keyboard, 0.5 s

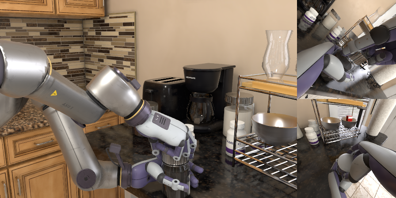R 61 302 670, 12 89 44, 96 1 -29, 30, tips 8 20 136, 26 94 139, 5 39 89, -11 28 71. L 101 358 646, 82 8 -57, -57 2 -82, 49, tips 15 -15 139, 26 -93 140, 5 -69 139, -15 -83 134. Camera 413, 0 23 97, 100 0 0

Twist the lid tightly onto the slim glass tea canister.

R> e2 x15 middle 0 1 1 L> a1 r1 x15 index 0 1 1 ring 0 -1 1
